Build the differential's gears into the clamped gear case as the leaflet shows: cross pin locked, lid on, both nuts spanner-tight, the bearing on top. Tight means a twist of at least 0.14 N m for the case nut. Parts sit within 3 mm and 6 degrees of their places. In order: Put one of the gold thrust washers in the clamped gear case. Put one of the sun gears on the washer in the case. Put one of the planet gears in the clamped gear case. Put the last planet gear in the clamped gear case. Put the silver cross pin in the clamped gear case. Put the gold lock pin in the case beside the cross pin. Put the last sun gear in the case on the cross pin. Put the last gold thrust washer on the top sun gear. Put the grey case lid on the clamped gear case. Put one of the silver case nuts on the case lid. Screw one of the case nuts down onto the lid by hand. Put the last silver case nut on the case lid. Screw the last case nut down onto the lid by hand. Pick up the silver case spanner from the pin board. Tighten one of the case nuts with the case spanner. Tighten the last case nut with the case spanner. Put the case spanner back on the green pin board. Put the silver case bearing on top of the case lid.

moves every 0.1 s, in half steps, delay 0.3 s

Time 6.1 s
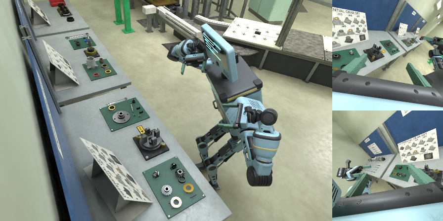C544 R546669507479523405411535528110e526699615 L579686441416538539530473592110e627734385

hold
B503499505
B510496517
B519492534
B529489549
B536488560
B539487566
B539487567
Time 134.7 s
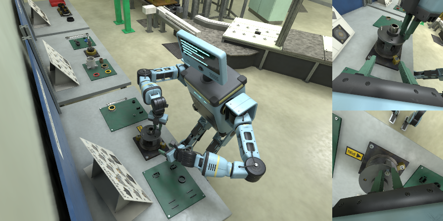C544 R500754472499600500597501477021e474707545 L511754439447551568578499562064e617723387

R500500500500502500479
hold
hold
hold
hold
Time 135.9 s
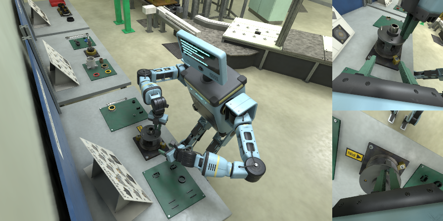C544 R500754472499600501590501456012e474707545 L511754439447551568578499562064e617723387

R500500502498604498500
R502500500498604500500
R502500500500604500500
R502500500500604500500
R502500500500604500500e500486504
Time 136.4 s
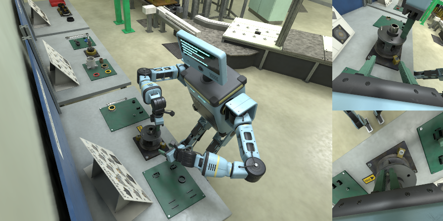C544 R500754473499600501514501401012e474705545 L511754439447551568578499562064e617723387

R502500500498604500500
R502500500498604500500
R502500500498604498500
R502500498498604498500
R502500498500606500500
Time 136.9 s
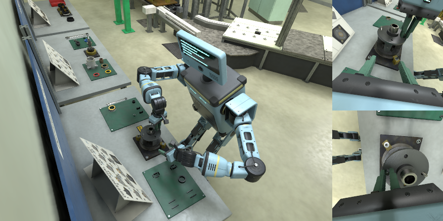C544 R500754473499600501426500433012e474703545 L511754439447551568578499562064e617723387

R502500498500604500500
R502500498500604500500
R502500498500604500500e502486500
R502500498498604500500
R502500496498604500500
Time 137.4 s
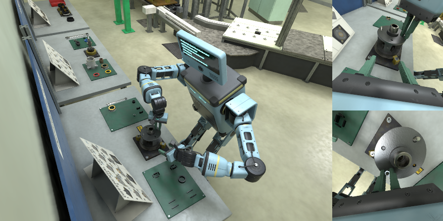C544 R501754473499600501403499524012e475702545 L511754439447551568578499562064e617723387

R502500496500598500500
R500500498500560500500
R500500498500522500500
hold
hold
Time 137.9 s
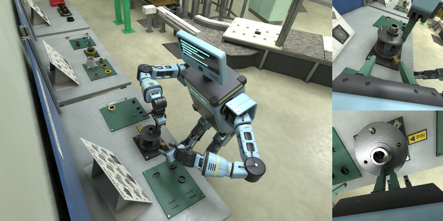C544 R501754473499600501464499593012e475699545 L511754439447551568578499562064e617723386

R500500498498500500510
R500500498498500500508
hold
hold
hold
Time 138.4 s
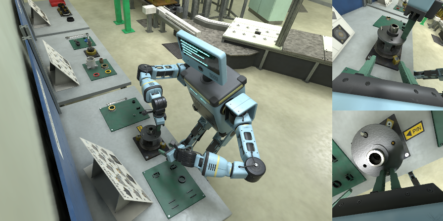C544 R501754473499600501474499596022e475699545 L511754439447551568578499562064e617723387

hold
R500488500
R498476504500496500500
R485468521500480500500
R467470544500462500504
R450490563500446500500
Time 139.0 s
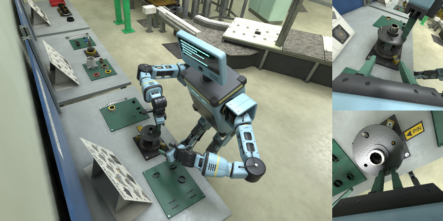C544 R501753473499600500473500596020e475699545 L511754439447551568578499562064e617723387

R439510574500436500503
R437526578500432500500
R441532576500432502500e484522585
R441540576502434502500e491520582
R441544574502434502500
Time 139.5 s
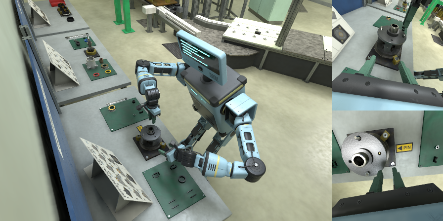C544 R489750487500600500434500575027e470699560 L511754439447551568578499562064e617723387

R441548572500434500500
R443548572500436500504
R443546572500436500500
R443546572500436502500
R443544570500436502500
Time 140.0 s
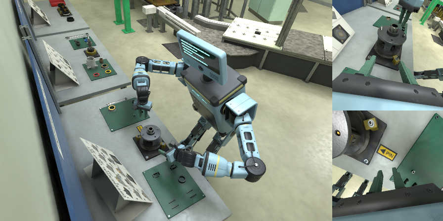C544 R473761508500600500403500523027e468706583 L511754439447551568578499562064e617723387

R447542567502440500500
R456534553502452500500
R472522536500468502500
R487512519500484502500
hold
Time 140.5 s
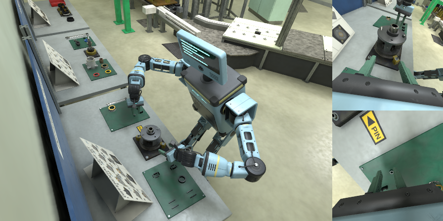C544 R459773526501600500406501467031e471713601 L511754439447551568578499562064e617723387

hold
R500498498500500500500
hold
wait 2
R500520500500498500500e498500496
R500538498500496500500
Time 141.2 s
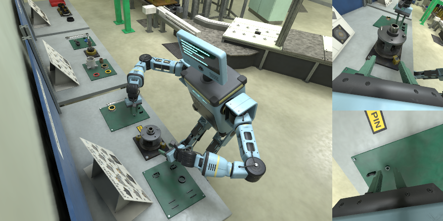C544 R456775530500600500410500457031e472714605 L511754439447551568578499562064e617723387

R500538500
R500528500
hold
R500504500
hold
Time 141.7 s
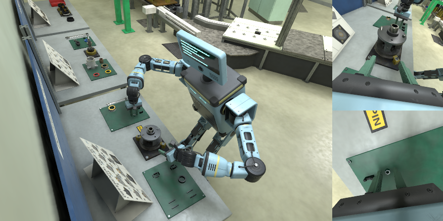C544 R456782530500600500411500455031e472716605 L511754439447551568578499562064e617723387

R500500500500500500469
hold
hold
hold
hold
hold
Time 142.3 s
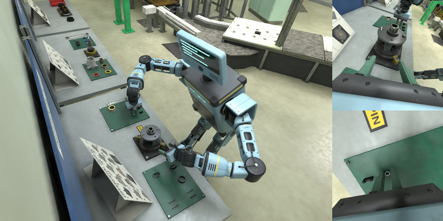C544 R456783530500600500411500455013e472716604 L511754439447551568578499562064e617723387

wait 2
R500494500
R500482498500496500500
R505464480500482500500
R515450459500464500500
R522448433500444500500
R527454420502430500500
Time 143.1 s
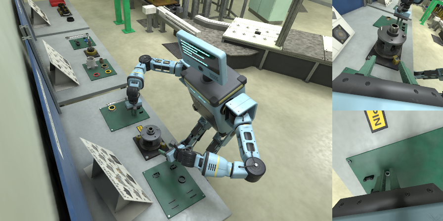C544 R456780529500600500412500453012e472716605 L511754439447551568578499562064e617723387

R530456412502424500500
R528456412500424500500e489474417
R528456414500424500500
R530456414500424500500
R530456414500424500500
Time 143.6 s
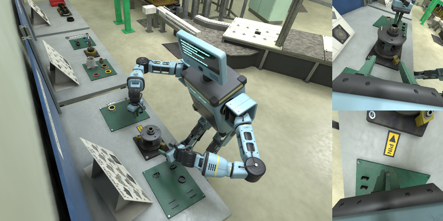C544 R463767509500600501453501412012e468711589 L511754439447551568578499562064e617723387

R530458412500424500500
R528460412500422500500
R530464410498420500500
R530470410498418502500
R530476408500418502500
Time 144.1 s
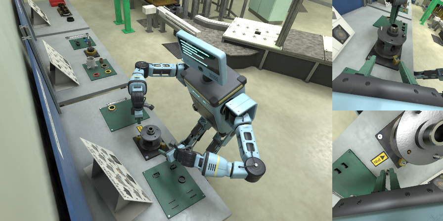C544 R470755486500600501523501403012e469705565 L511754439447551568578499562064e617723386

R525484419500430502500
R520492437500446502500
R510498467500470500500
R503500490498490500500
hold
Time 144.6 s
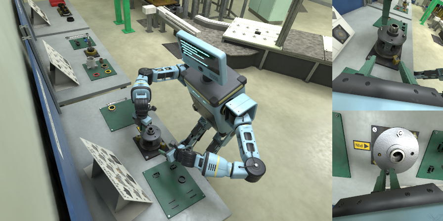C544 R478749463500600502581501441012e477702540 L511754439447551568578499562064e617723386

R500500502500500500500
hold
hold
hold
hold
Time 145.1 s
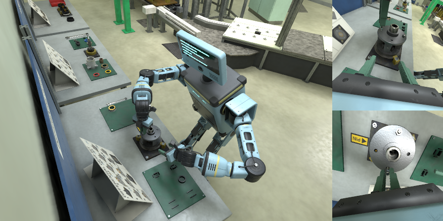C544 R479749460500600501586501448012e479702536 L511754439447551568578499562064e617723386

R500504500
R500510500
R500514500
R500514500
R500514500
R500514500
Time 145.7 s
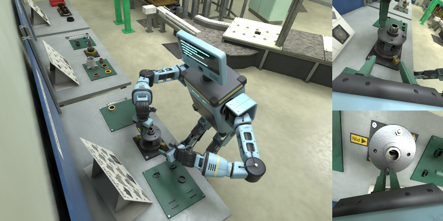C544 R479750460500600501586501448012e479703536 L511754439447551568578499562064e617723386

R500510500
hold
hold
R500504500500544500500
R500504500500588500500e500494504
R500504500500604500500
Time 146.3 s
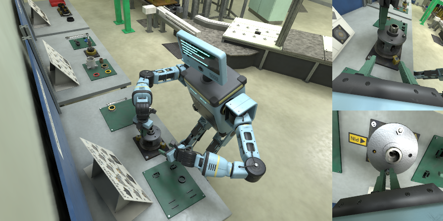C544 R479753460500600501586501448012e479704536 L511754439447551568578499562064e617723386

R500504500500606500500
R500504500500606500500
R500504500500608500500
R500504500500606500500
R500504500500606500500
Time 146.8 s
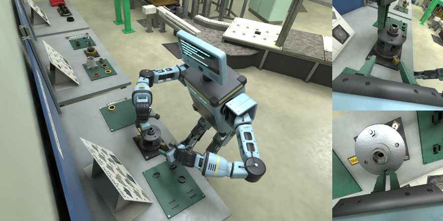C544 R479753460500600501532501405012e479703537 L511754439447551568578499562064e617723387

R500504500500608500500
R500504500500608500500e502488498
R500504500500606500500
R500504500500606500500
R500504500500606500500
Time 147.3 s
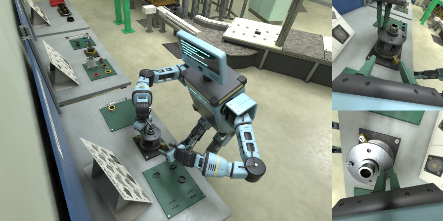C544 R479753460500600501437501422012e479703537 L511754439447551568578499562064e617723387

R500504500500608500500
R500504500500606500500
R500504500500606500500
R500504500500604500500
R500504500500606500500
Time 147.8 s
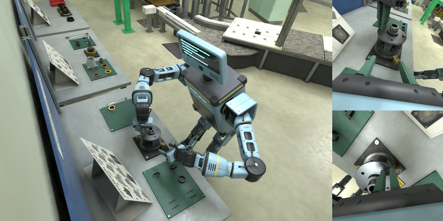C544 R479753460500600501401500510012e479700537 L511754439447551568578499562064e617723387

R500504498500606500500
R500504498500608500500
R500504498500606500500
R500504498500604500500e502488500
R500504498500606500500
